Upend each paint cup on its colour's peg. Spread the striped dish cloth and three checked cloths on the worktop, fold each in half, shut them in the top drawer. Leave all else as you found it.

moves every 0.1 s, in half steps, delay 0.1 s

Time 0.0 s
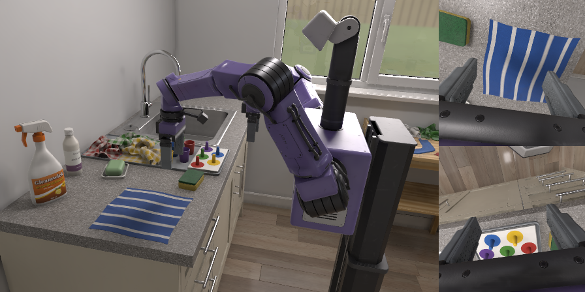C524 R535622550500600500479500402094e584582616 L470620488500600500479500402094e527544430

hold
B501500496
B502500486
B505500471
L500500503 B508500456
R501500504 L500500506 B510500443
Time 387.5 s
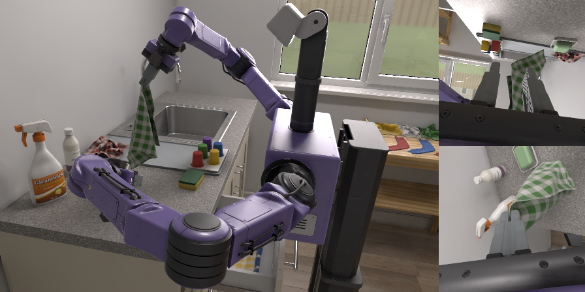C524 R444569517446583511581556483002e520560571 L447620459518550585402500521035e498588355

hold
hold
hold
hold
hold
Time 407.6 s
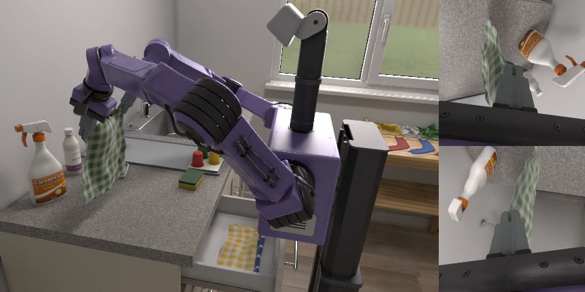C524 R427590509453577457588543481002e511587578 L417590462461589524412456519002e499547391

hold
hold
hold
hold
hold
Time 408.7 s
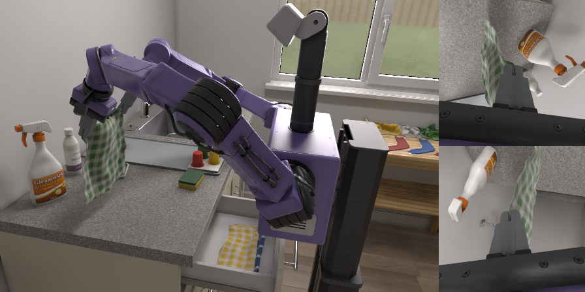C524 R427590509453577457588543481002e511587578 L417590462461589524412456519002e499547391

R481508503501500510500 L480510502501498510500
R467516505503500516500 L467516502502498517500
R458520507504500520500 L459522502502498520500
R450524507506500524500 L452526503503498524500
R447526507504500526500 L448526501501498526500
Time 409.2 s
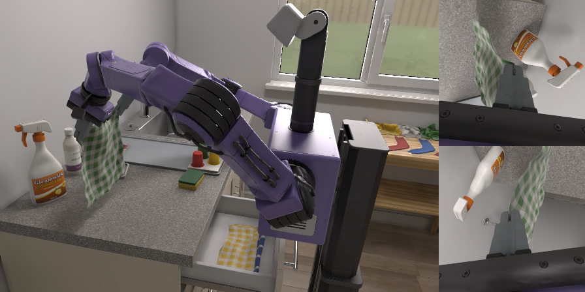C524 R423592510447574458585550482002e511589579 L412592462455586524415450518002e498547391

R447526510504500526500 L446526502501498526500
R451526508504500523500 L450524504501498526500
R457522509506500522500 L457522503501498523500
R467516505503500519500 L466516501502498520500
R479510503 L479508500
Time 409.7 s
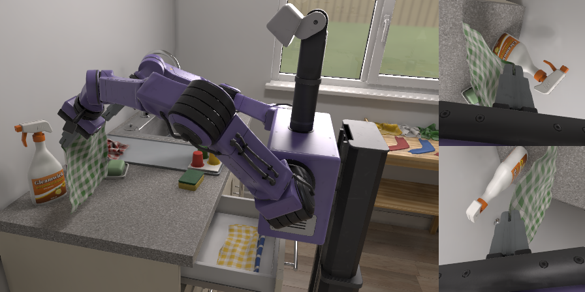C524 R412597512436566460575564484002e510595579 L402597463440576524425436516002e496548393

R490504501501500507500
hold
L500500500
hold
hold
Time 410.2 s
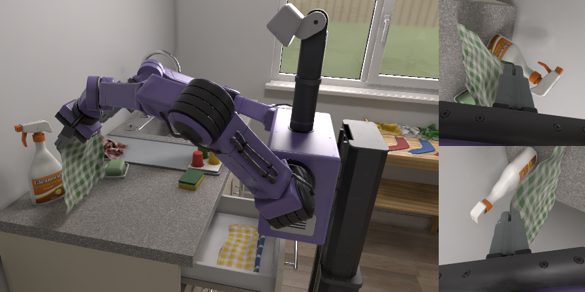C524 R409598512432562461571568485002e510596579 L399598463436573524428432515002e496548394

hold
R506508500500502503500 L506510498501500504500
R510518499501502504500 L510520496501500507500e508498491
R517530498501500507500 L516530494502500509500
R522534494502500509500 L520534496502500509500
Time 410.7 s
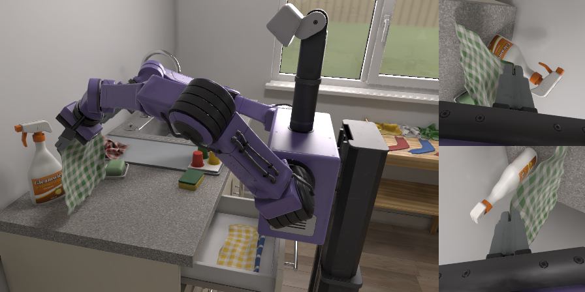C524 R410599512431562461571569484002e510597580 L399600463435572524429431515002e497547394

R524534494 L524532494
R529530493 L529530493
R532526493e515522516 L532526493499500501500e512492495
R534524494 L533524492e519486494
R536524492 L536522492
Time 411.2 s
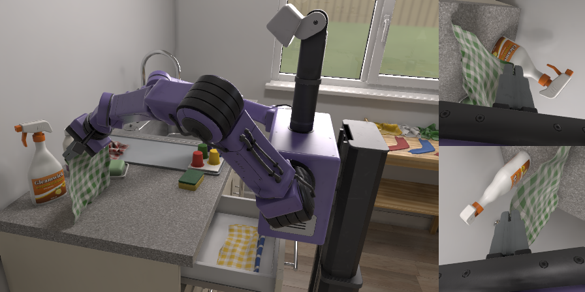C524 R415606511429559462568572485002e514601584 L404606462432569525432428514002e500546392

R536522492 L537522491
R539524492 L539524492
R539524492 L539526492
R540530491 L540528491
R542534490501500499500 L542534493
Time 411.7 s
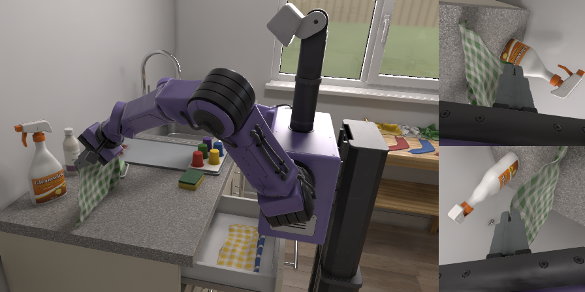C524 R423611509429559462568572485002e518604587 L412611460432569525432428515002e505542391

R543536491501502499500 L543536491
R545538490 L546540491
R546542491503504500500 L545542490e521490505
R546544491504504499500 L546542491e515492502
R545544490504504499500 L545544490e511496498
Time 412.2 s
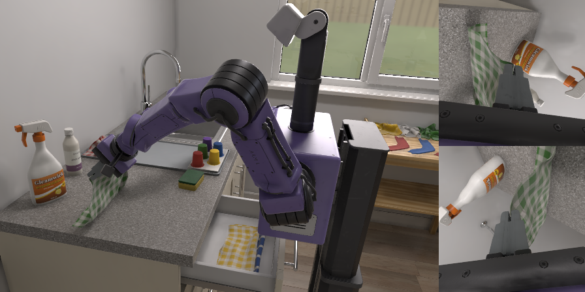C524 R431618507429560464568572485002e522607590 L421619458432569525432428515002e510539393

R545544490504504499500 L546544491
R545544490503504497500 L545544490
R545544490504504496500 L545544490499500499500
R543546491503504495500 L545546490
R545546490503504495500 L545546490499500496500
